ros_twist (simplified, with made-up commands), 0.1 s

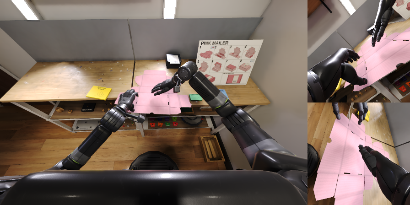R 473 -85 73, -7 -16 -98, 42 89 -17, 29, tips 55 104 74, 27 144 97, 4 152 103, -17 145 97, -39 121 88. L 413 111 95, 42 -6 -91, -90 14 -42, 74, tips 15 -2 125, 21 -92 125, 4 -92 125, -13 -92 121, -27 -92 108. Base. Head 0 54. Camera 78 0 587, 56 0 -83, 0 -100 0

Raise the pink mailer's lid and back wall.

right_twist: {linear: {x: -0.164, y: 0.041, z: -0.023}, angular: {x: 0.22, y: -0.12, z: -0.58}}
right_gripper: {position: 0.029}
right_thumb: {thumb_x: 0.000, thumb_y: 0.000, thumb_z: 0.000}
right_index: {index_x: 0.000, index_y: 0.000, index_z: 0.000}
right_middle: {middle_x: 0.000, middle_y: 0.000, middle_z: 0.000}
right_ring: {ring_x: 0.000, ring_y: 0.000, ring_z: 0.000}
right_little: {little_x: 0.000, little_y: 0.000, little_z: 0.000}
left_twist: {linear: {x: 0.224, y: 0.049, z: 0.060}, angular: {x: 0.07, y: 0.52, z: -0.03}}
left_gripper: {position: 0.075}
left_thumb: {thumb_x: 0.000, thumb_y: 0.000, thumb_z: 0.000}
left_index: {index_x: 0.000, index_y: 0.000, index_z: 0.000}
left_middle: {middle_x: 0.000, middle_y: 0.000, middle_z: 0.000}
left_ring: {ring_x: 0.000, ring_y: 0.000, ring_z: 0.000}
left_little: {little_x: 0.000, little_y: 0.000, little_z: 0.000}
cmd_vel: {linear: {x: 0.000, y: 0.000}, angular: {z: 0.00}}
head: {pan: 0.00, tilt: 0.00}
